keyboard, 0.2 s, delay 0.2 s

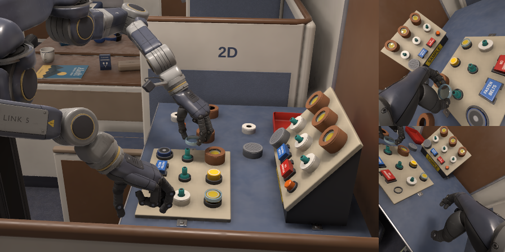R -94 567 747, 0 100 0, 96 0 27, 68, tips 15 5 124, 24 88 126, 6 88 126, -10 40 66, -22 39 59. L 12 620 1141, 0 100 1, -86 0 51, 36, tips 15 -21 124, 24 -71 126, 6 -72 125, -10 -42 56, -22 -42 51. Base. Camera 699, 0 46 89, 100 0 0

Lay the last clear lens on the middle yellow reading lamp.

L> d15 s30 q8 x15
